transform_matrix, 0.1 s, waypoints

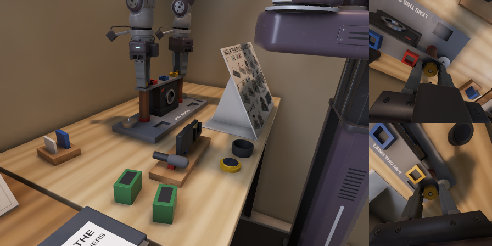R 441 -134 155, 0 0 -100, 86 -51 0, 36. L 462 105 155, 0 -3 -100, -24 97 -3, 36. Base. Camera 86 725 331, 32 -86 -40, -93 -37 5
right matrix: 0.514 0.858 -0.001 0.441 0.858 -0.514 -0.004 -0.134 -0.004 0.001 -1.000 0.155; gripper: 0.036
left matrix: -0.970 -0.243 0.004 0.462 -0.243 0.969 -0.030 0.105 0.003 -0.030 -1.000 0.155; gripper: 0.036
base: 0.000 0.000 0.000

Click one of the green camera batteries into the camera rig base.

right matrix: 0.510 0.860 0.000 0.442 0.860 -0.510 -0.003 -0.149 -0.003 0.001 -1.000 0.183
left matrix: -0.945 -0.327 0.005 0.457 -0.327 0.945 -0.030 0.114 0.005 -0.030 -1.000 0.184; gripper: 0.072
base: 0.001 -0.001 0.000
